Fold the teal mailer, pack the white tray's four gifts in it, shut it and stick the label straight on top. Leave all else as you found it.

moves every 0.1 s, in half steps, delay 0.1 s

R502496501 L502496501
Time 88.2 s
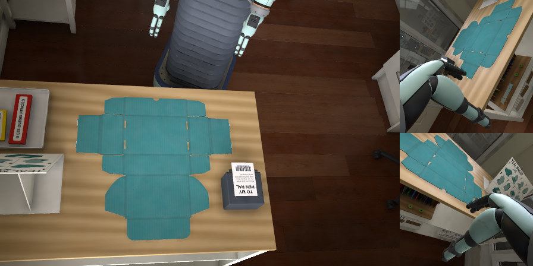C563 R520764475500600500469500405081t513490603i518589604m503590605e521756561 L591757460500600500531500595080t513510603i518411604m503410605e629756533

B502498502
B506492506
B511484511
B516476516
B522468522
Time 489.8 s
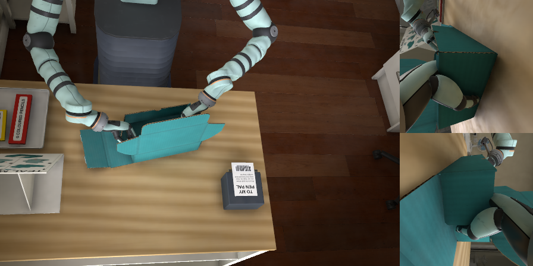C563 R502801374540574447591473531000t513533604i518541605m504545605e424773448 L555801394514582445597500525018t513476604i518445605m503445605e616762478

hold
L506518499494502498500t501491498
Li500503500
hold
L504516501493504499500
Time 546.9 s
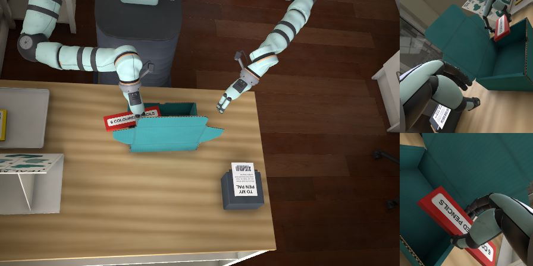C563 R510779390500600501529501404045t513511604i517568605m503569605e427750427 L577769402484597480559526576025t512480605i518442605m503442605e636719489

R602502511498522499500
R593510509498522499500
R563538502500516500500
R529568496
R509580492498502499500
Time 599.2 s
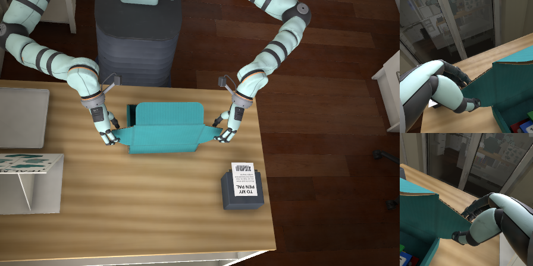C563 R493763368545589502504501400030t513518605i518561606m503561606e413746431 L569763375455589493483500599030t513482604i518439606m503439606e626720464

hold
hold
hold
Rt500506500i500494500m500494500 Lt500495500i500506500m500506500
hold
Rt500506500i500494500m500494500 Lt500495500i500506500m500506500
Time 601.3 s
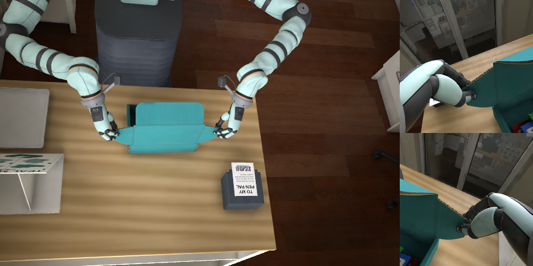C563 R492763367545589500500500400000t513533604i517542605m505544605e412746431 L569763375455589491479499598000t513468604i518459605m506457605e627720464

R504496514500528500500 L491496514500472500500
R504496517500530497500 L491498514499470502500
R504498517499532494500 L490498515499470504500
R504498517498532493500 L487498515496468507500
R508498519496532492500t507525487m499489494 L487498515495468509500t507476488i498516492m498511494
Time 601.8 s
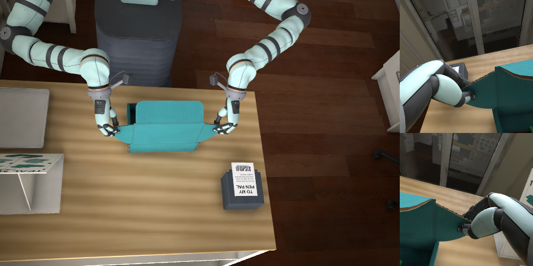C563 R493763370546588487473500404000t510534604i517542605m506545606e415748431 L569763378457588478453500588000t511467604i518459605m506456605e627721464

R509498520498532490500 L486498517495468509500
R511498522499530489500t508524488m498487493 L482498519497468510500
R512498523500530487500 L481498520498470512500e488512483
R514500524500532484500 L478498521496470515500e488512483
R517500527500530482500t509523489e545542514 L476498519496470517500
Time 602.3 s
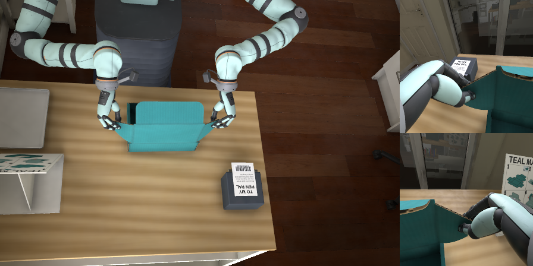C563 R494763374548583471445503416000t511535603i517543606m506546606e421754432 L567763382459583462429497570000t512467603i518458605m506456605e626724463

R520500527499528479500e558560530 L477500522496470520500
R520502527496528476500e565566541 L474502522492472522500e484548492
R520502527493528476500t507525487i499481491m499490494e560560544 L465502520488476521500e467614502
R522504523491528480500e558548543 L465502518486476517500e433678515
R528504520488528483500e559536535 L469502513484472516500e398692523
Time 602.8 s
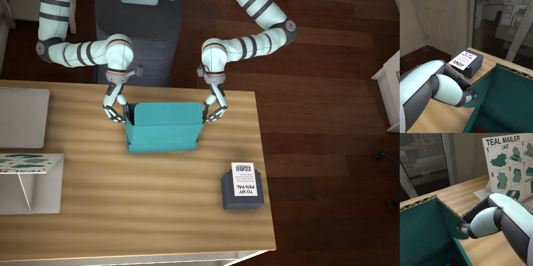C563 R499763381553570452424514436000t515533604i517544606m504544605e438772443 L559763387457570443413487548000t515468604i518458606m506458604e617748463

R532506518489528485500i499480490m500492496e558526530 L468506510486470514500e381660522
R534508515489524485500e557520529 L462510508487472513500e382616517
R529514519487518487500t502525488e536520532 L464514512485480509500e417574525
R518520525482508490500e503524534 L473520524481492505500t500475488i497520490m498510495e468542539
R511526530478500492500t499523489m500488495e480528540 L480528530475498502500e504526552
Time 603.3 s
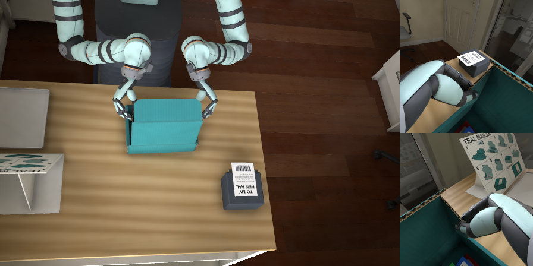C563 R503765384546559434413514452000t518534604i517547607m504547606e449777451 L555765390468559426405485529000t516467604i518455606m506455605e595774468

R507532532476498491500e472530544 L486534530475502502500e514522558
R504536529476496491500e468528549 L490538528476504501500e515518564
R501540527477496494500e470528553 L492542525476504501500e509518567
R498542522478496495500e471524554 L496542520479504501500e505516566
R494542516483494496500e474522557 L502542517482504500500e501516565
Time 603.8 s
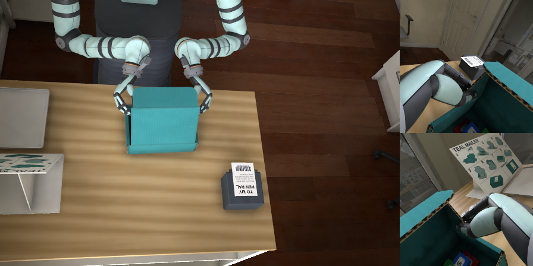C563 R502773392546540421412506453000t516534604i518547607m503546606e444785464 L554773398471539413405494529000t515467603i519455606m503455605e596781485

R495530512487494497500e482516544 L501534511487504500500e498510550
R499516507 L498518506494504501500e501504524
hold
Rt500523489
hold
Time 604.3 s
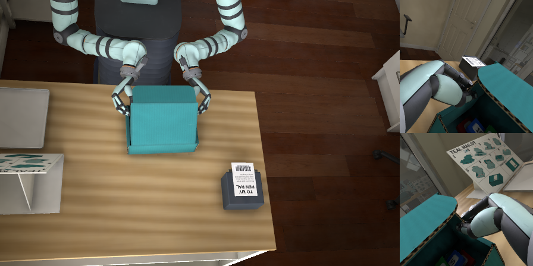C563 R501778394547532418413503451000t515534604i518546606m503545606e440789473 L555778400471531410405497530000t515468604i519456606m503456605e595784495

R503500500t500512495i499489496m500494497 Lt502480491i497518492m501509496
R501500498t501500500i500499500m500499500 Lt501483493i497515493m500507496
R499498502t500499500i500501500m500501500 Lt501486495i498514494m500507497
R498498506t500499500i500502500m500502500 Lt500487495i498512495m500506497
R499496514t500499499i500502499m500502499 Lt500488496
R496494527t500498499i500505500m500503499 Lt499488496m500504498
R489492538t499491500i500512499m500509500 Lt500489496i499510496
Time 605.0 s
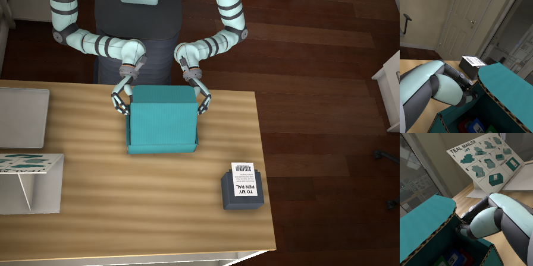C563 R501778395548533419413503450004t515531604i518547607m503547606e439789474 L555778399470532410405496530000t515469604i518456606m504457605e595784496

R483490546t499485500i500518497m500513500 Lt500489497i500508497m500503499
R468488526506496502500t499482501i500520497m500516500e468500517 Lt500490497
R445488488516486503500t499482500i500517498m500517499e455496502
R438486465525478505500t499482500i500514500m500517499e462496499
R448480465525476508500t499482500i500514501m500517500e479496493
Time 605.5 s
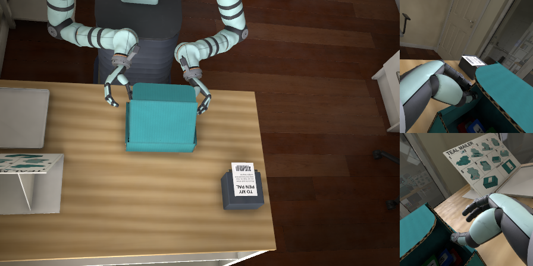C563 R493776401552538424416506446043t513512605i518569605m503566606e432790480 L555778399470532410405496531000t515469604i517457606m504457605e596784495

R468472473521476512500t500489500e497494479
R487468479519476515500e511492462
R500466482519476518500e519488451
R504464485519476518500e519482443
R504464485517476517500e518480437
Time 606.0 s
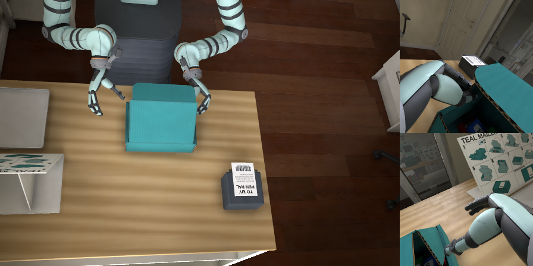C563 R486770394561559448430509429074t513496605i518583606m503583606e432788472 L555778399470532410405496531000t515469604i517457606m504457605e596784495

R506464484517474517500e521476437
R507464485519474518500e519470433
R507464485519474518500e513462431
R504466485517474517500e509458432
R506464487517474517500e506454433
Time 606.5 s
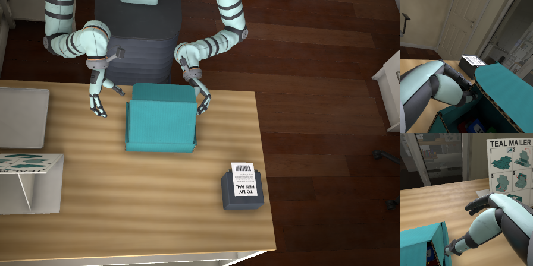C563 R488761390559577475448512416074t513496605i518583606m503583606e437780455 L555778399470532410405496531000t515469604i517457606m504457605e596784496

R509466486519476518500e501446433
R511468486519474518500e491438433
R515468489517474517500e480432437
R519472492514474517500e479428441 Lt499490496i500507497
R527478496513472519500e485428449
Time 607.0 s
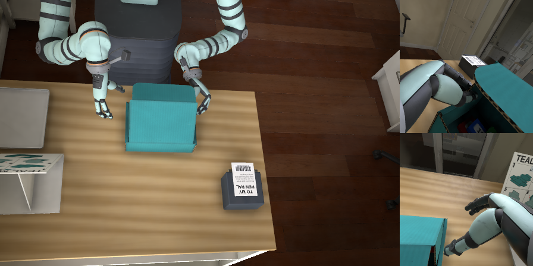C563 R491753387547588502467520408074t513496605i518583606m503583606e435765436 L555778399470532410405496531000t515469604i517457606m504457605e596784496

R536486501513472519500e497432456
R546492507510474519500e511438462
R557498513508472519500e522442467
R563502515508472519500e530444470
R563504515508472519500e539444475
